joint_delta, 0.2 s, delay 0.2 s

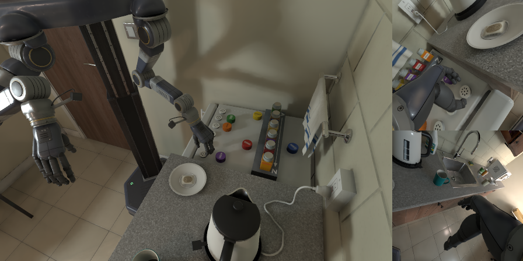R joints 52 63 -78 127 40 -97 58, 425 -159 302, 0 0 -100, 100 0 0, 96, tips 15 -12 123, 21 106 124, 4 106 125, -13 107 122, -28 104 102. L joints 30 -29 -5 112 -3 -46 1, 317 295 43, 0 0 -100, -90 -44 0, 47, tips 15 -16 124, 24 -78 125, 7 -78 125, -10 -40 66, -21 -39 60. Torso joints 749. Base. Camera 910 113 791, -68 18 -71, 32 94 -7

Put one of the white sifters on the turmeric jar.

L499504502463500533501494t500496500i500504500m500504500r500500500l500500499 B500500500
